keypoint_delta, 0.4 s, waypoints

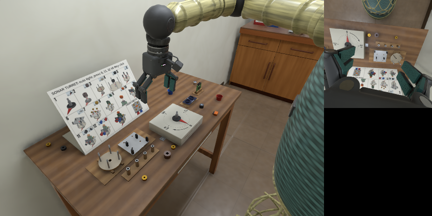R -21 346 552, -6 100 1, -76 -4 -65, 112. Base. Camera 648, 0 59 81, 100 0 0

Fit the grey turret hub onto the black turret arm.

R507501504511495500515504495 B500500500
